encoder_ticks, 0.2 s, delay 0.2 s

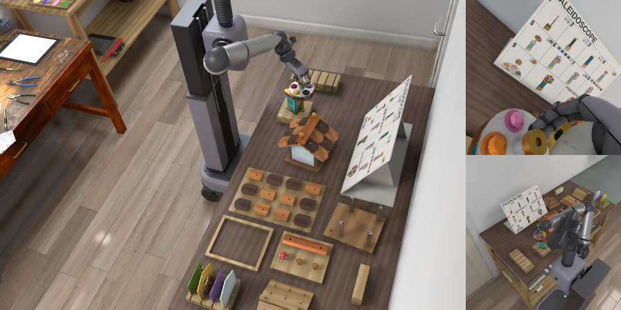R joints 155 45 46 135 -91 -73 100, 410 -121 196, 0 1 -100, 93 -37 -1, 31, tips 13 18 105, 20 61 105, 6 61 105, -8 34 54. Torso joints 737. Base. Camera 864 -1493 1527, -33 54 -77, 92 37 -13
3810,2563,2572,3580,1009,1216,3185,31,13,18,105,20,61,105,6,61,105,-8,34,54,737,0,0,2048

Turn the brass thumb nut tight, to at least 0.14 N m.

3759,2820,2588,3547,1119,1420,2364,31,13,18,105,20,61,105,6,61,105,-8,34,55,737,0,0,2048
